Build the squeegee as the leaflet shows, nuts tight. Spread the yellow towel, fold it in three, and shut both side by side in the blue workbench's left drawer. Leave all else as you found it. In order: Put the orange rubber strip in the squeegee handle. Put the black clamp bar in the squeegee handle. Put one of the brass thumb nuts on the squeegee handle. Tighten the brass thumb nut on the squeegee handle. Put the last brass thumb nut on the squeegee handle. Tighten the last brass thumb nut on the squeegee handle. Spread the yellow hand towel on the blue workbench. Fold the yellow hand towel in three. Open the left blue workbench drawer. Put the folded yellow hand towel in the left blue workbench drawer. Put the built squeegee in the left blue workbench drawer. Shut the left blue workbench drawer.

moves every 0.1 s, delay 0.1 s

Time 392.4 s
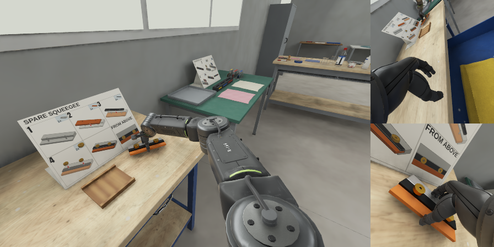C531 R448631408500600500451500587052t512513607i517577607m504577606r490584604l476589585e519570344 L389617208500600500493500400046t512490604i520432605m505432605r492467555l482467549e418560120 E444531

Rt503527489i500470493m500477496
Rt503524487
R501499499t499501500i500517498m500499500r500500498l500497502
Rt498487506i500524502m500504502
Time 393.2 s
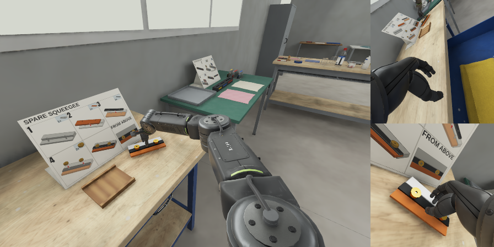C531 R448628408500600500451500587021t512530605i518569606m504559606r490581602l476585587e520569344 L389617208500600500493500400046t512490604i520432605m505432605r492467555l482467549e418560120 E444531

Rt500505500i500496500r500496500
Rt500505500i500495500m500495500r500495500l500501500
Ri500494500m500494500r500495500
Ri500494499m500494499r500495500
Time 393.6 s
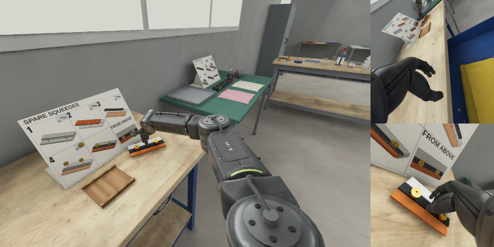C531 R448628408500600500451500587011t512535605i517565606m504553606r490575602l476586587e520569344 L389617208500600500493500400046t512490604i520432605m505432605r492467555l482467549e418560120 E444531

Ri500493500m500494500r500495500l501496502
Ri500494500m500495500r500495500l500496502
R500499500t500488499i500494500m500506500r499486500l500474504
R500498502502500501500t500485500i500502500m500513500r500490500l500481503
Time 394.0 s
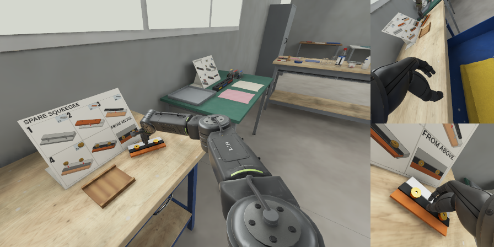C531 R448628408500600500451500587002t512537605i517557606m504546606r490569602l477581589e520569344 L389617208500600500493500400046t512490604i520432605m505432605r492467555l482467549e418560120 E444531

R499497504503500502500t500479500i500509500m500518500r500498500l500491501
R499497505504500502500t500479500i500515500m500519500r500510500l500508499
R499497505504501502500t500479500i500517500m500518500r500515500l501511500
R499497505504501502500t500480500i500518500m500518500r500517500l501512498
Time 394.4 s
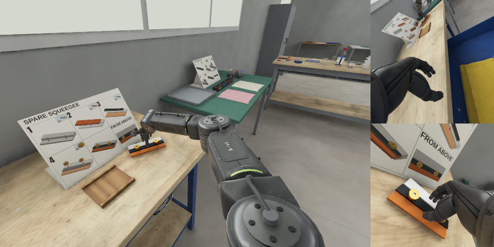C531 R447628410498600503451497587040t512514605i517567606m504567606r489567602l476570592e520569344 L389617208500600500493500400046t512490604i520432605m505432605r492467555l482467549e418560120 E444531

R499497504t500481499i500517499m500518500r500515500l501512496
Rt500481496i500517496m500518498r500518498l499515492
Rt500484494i500515495m500516496r500515496l500513493
Rt500489495r500512496
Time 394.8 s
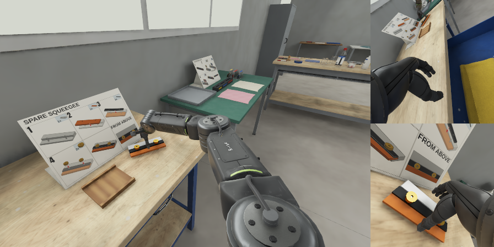C531 R447627411497600506452494588080t512493604i518586605m504586606r489585602l477583588e519569344 L389617208500600500493500400046t512490604i520432605m505432605r492467555l482467549e418560120 E444531

Rt500495497
Rt500498499l499503498
Rl499503498
Rl499503498
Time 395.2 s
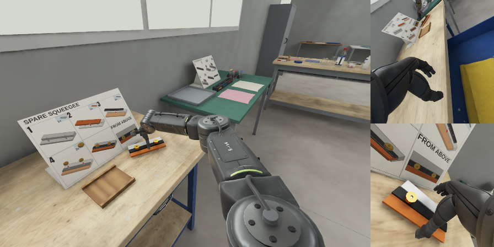C531 R447627411497600506452493588080t513483600i518596601m504596602r489597599l477592583e519569344 L389617208500600500493500400046t512490604i520432605m505432605r492467555l482467549e418560120 E444531

hold
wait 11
R501506501
R500513502e492503498
R500518502
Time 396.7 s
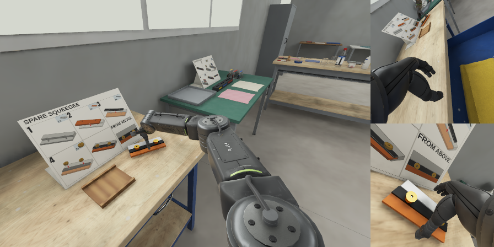C531 R447627411497600506452493588080t512483600i518596601m504596602r489597599l476594581e519569344 L389617208500600500493500400046t512490604i520432605m505432605r492467555l482467549e418560120 E444531

R500519501
R500518500
R501517499
R501512499
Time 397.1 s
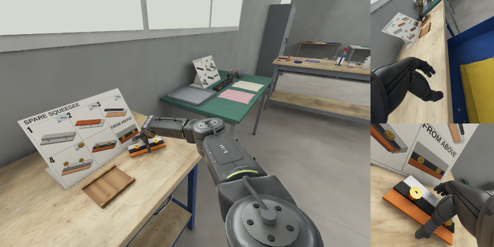C531 R447635412497600506452494588080t512483600i518596601m504596602r489597599l476594581e516571343 L389617208500600500493500400046t512490604i520432605m505432605r492467555l482467549e418560120 E444531

hold
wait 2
R501499499
hold
Rt500505503i500492504m500494503r500494503l500491506
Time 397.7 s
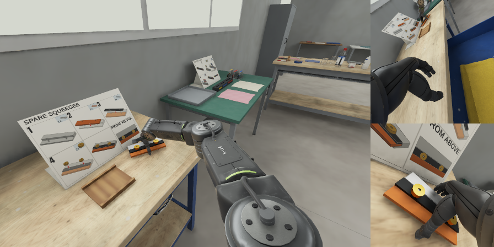C531 R447637412497600506452493588080t512483600i518596601m504596602r489597599l476594581e515573343 L389617208500600500493500400046t512490604i520432605m505432605r492467555l482467549e418560120 E444531

hold
Rt500506503i500492504m500494503r500494503
Rt500507503i500498501m500495501r500495502
Rt500506502m500495500r500495501
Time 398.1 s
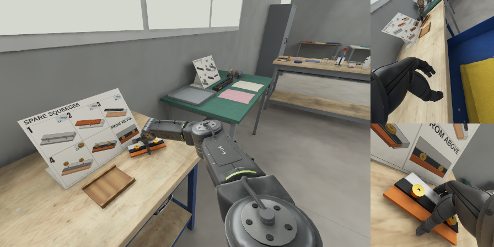C531 R447637412497600506452493588080t512487602i518592603m504591605r489591601l476586587e515573343 L389617208500600500493500400046t512490604i520432605m505432605r492467555l482467549e418560120 E444531

Rm500499500
Rt500503501m500501500r500499500l500503498
Rt500506501i500494502m500497501r500498500
Rt500517503i500488504m500492501r500496501
Rt501530503i499481505m500488501r500494502
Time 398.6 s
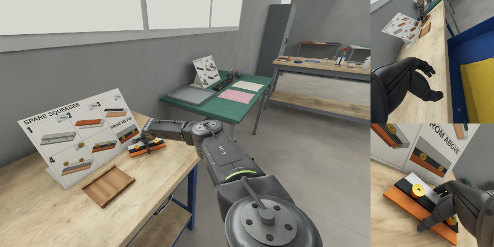C531 R447637412497600506452493588080t513492604i518592603m504590605r489589602l476587586e515573343 L389617208500600500493500400046t512490604i520432605m505432605r492467555l482467549e418560120 E444531

Rt501533502i499480505m500488501r500493502
Rt501535501i499478504m500486500
Rm500486500r501495501l500501500
Ri500478504
Ri500479504r501494501
Rr500494501l500498501
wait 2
Rl500501499
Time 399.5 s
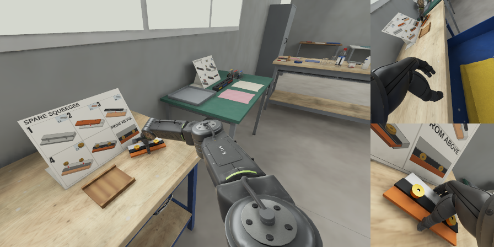C531 R447637412497600506452494587080t513494605i518589604m503588605r489588602l476588585e515573343 L389617208500600500493500400046t512490604i520432605m505432605r492467555l482467549e418560120 E444531

hold
Rl500502499
hold
Rt500534501
Rl500499501
hold
Rl500498501
Rr500493501l500498501
hold
Rl500501499
hold
Rl500502499
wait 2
Ri499480504r501493502l500499501
hold
Rl500498501
hold
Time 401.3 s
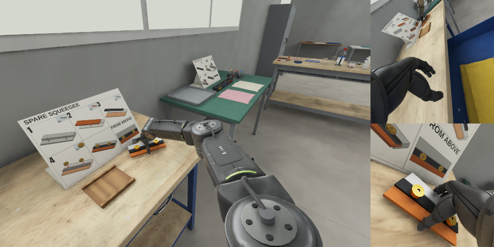C531 R447637412497600506452494587080t512494605i517589604m503588605r489588602l476589585e515573343 L389617208500600500493500400046t512490604i520432605m505432605r492467555l482467549e418560120 E444531

Ri500480504r500494501
Rl500501499
Rl500502499
Rr501493502
hold
Rl500499501
Rm500485500r500494501
Rl500498501
hold
Rr500493501
Rl500501499
Rl500502499
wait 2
Rr501493502l500499501
Rl500498501
hold
Rt500533501
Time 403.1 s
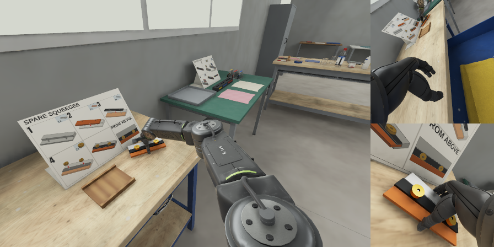C531 R447637412497600506452494587080t512494605i518590604m503588605r489588602l476587586e515573343 L389617208500600500493500400046t512490604i520432605m505432605r492467555l482467549e418560120 E444531

Rl500501499
Rl500502499
Rm501485501r500494501
hold
Rl500499501
Rr500493502l500498501
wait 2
R501499499r500494501l500501499
Ri500481504l500502499
R501497499
Rr500493502
R501495499l500499501
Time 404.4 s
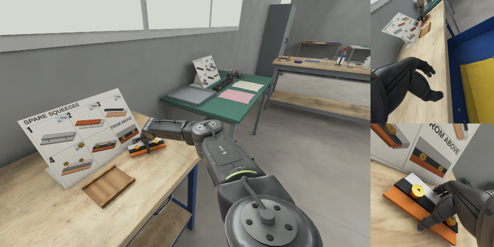C531 R447637412497600506452494588080t512494605i518589604m504588605r489588602l476589585e516573343 L389617208500600500493500400046t512490604i520432605m505432605r492467555l482467549e418560120 E444531

R501494499i499481504m500485500l500498501
R501492499r501494501
R501490499m500486500r501495501
R501489498i500482504l500501499
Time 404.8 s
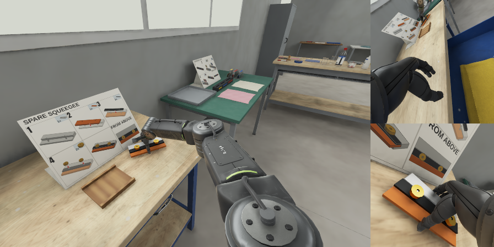C532 R447636412497600505452494588080t513494604i517589604m504587605r489588603l476587586e516572343 L389617208500600500493500400046t512490604i520432605m505432605r492467555l482467549e418560119 E444531

R501489498r500495501l500502499
R501491498
hold
Rl500499501
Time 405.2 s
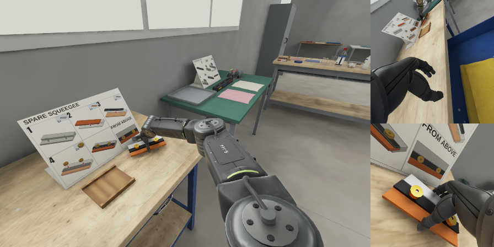C532 R447634412497600506452494588080t513494604i518589604m503587605r489588603l476589585e517572343 L389617208500600500493500400046t512490604i520432605m505432605r492467555l482467549e418560119 E444531

Rt499534501l500498501
hold
hold
Rl500501499
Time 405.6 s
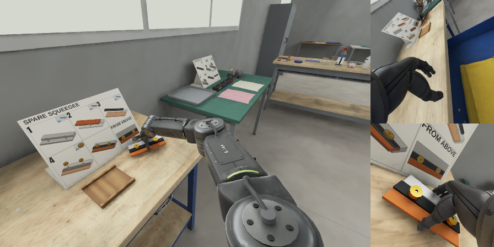C532 R447634412497600506452494588080t513494604i518588604m503587605r489588603l476587586e517571343 L389617208500600500493500400046t512490604i520432605m505432605r492467555l482467549e418560119 E444531

Ri499483503l500502499
hold
hold
Rl500499501
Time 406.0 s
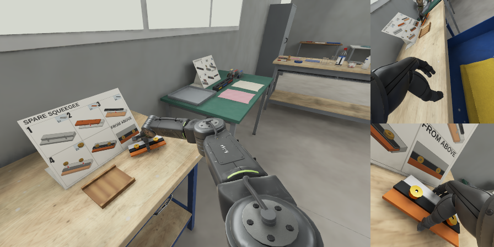C532 R447634412497600506452494588080t513494604i517588604m503587605r489588603l476589585e517571343 L389617208500600500493500400046t512490604i520432605m505432605r492467555l482467549e418560119 E444531

Rr501495501l500498501
hold
hold
Rl500501499
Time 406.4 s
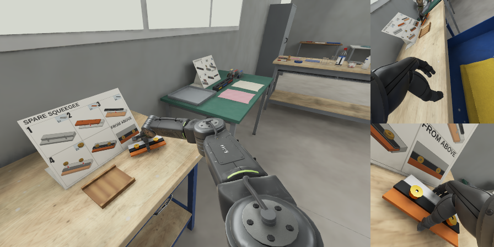C532 R447634412497600506452494588080t513494604i517588604m503587605r489588603l476587586e517571343 L389617208500600500493500400046t512490604i520432605m505432605r492467555l482467549e418560119 E444531

hold
Rt498534501l500502499
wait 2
Rt499534501l500499500
Rl500499501
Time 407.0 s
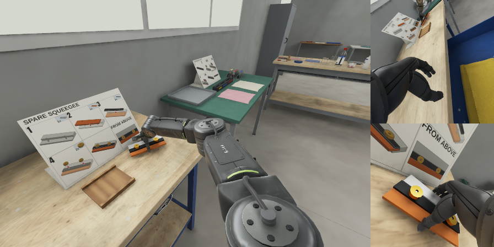C532 R447634412497600506452494588080t512494604i517588604m503587605r489588603l476589585e517571343 L389617208500600500493500400046t512490604i520432605m505432605r492467555l482467549e418560119 E444531

hold
Rl500501499
Rl501499501
Rl500498501
Ri500484503l500498501
Rl499500500
Rl500502499
hold
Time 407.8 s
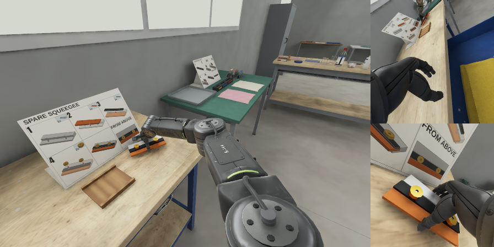C532 R447634412497600506452494588080t512494604i518588604m503587605r489588603l476588586e517571343 L389617208500600500493500400046t512490604i520432605m505432605r492467555l482467549e418560119 E444531

Rt500534501
R500497498l500499501
R500499498l500498501
R500501498
R501502499r500494501
R501502499l500502499
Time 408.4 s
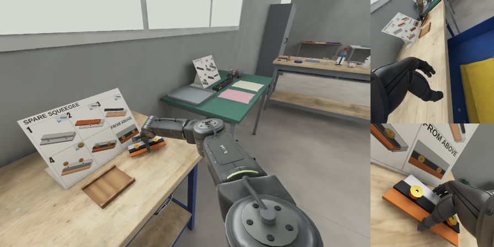C532 R447635412497600505452494588080t512494604i518588604m503587605r489588603l476586586e517572343 L389617208500600500493500400046t512490604i520432605m505432605r492467555l482467549e418560119 E444531

R501501499i499484504
R501500498
Rm501485501l500499501
Ri500484504
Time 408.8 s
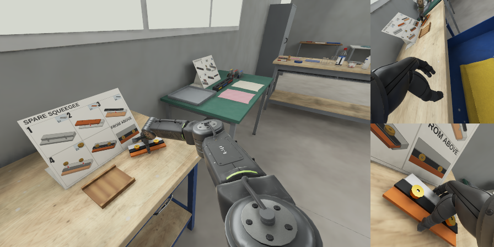C532 R447636412496600506452493588080t512494604i517589604m503587605r489588603l476588585e516573343 L389617208500600500493500400046t512490604i520432605m505432605r492467555l482467549e418560119 E444531

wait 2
Rt499529502i500487503m500488500r501495501
Rt500512502i500495502m500495500r500498500
Rt500499500i500501500m500501500r500501500
Rr500501500l500501499
Rt500499500i500502499m500502500r500502499l500503498
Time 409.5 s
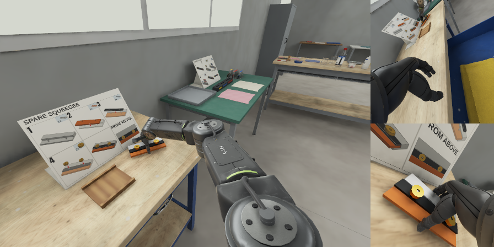C532 R447636412496600506452493588080t513492604i517589604m503588606r489588602l476587586e516573343 L389617208500600500493500400046t512490604i520432605m505432605r492467555l482467549e418560119 E444531

Rt500499500i500503499m500502499r500502499
Rt500497499i500508496m500505497r500505497l500505497
Rt500492496i500510494m500507495r500507496l500506496
Rt500492496i500508495m500505497r500505497l500504497
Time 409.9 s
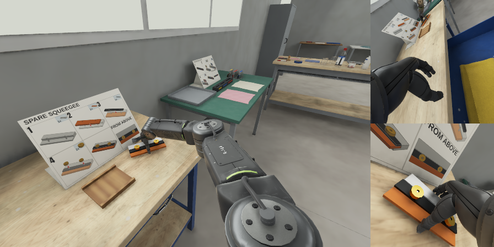C531 R447636412497600506452493588080t512491604i517592603m503591605r489591601l476590584e516573343 L389617208500600500493500400046t512490604i520432605m505432605r492467555l482467549e418560120 E444531

Ri501503498l500501499
hold
Rl500501499
Rl500502499
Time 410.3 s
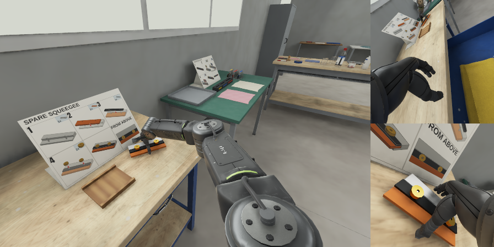C531 R447636412497600506452493588080t512483600i518595602m503596602r489596598l477592583e516573343 L389617208500600500493500400046t512490604i520432605m505432605r492467555l482467549e418560120 E444531

Ri500503498
hold
R501498499
R501496499
R501490499
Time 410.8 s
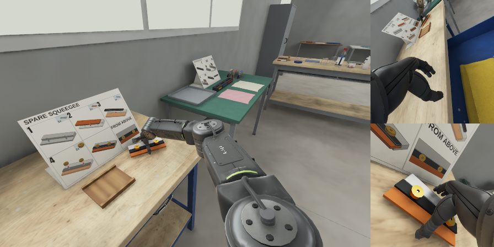C531 R447636412497600506452493588080t512483600i518594602m503596602r489596598l477594581e516573343 L389617208500600500493500400046t512490604i520432605m505432605r492467555l482467549e418560120 E444531

R501482499
R502472498
R505463497
R513459491
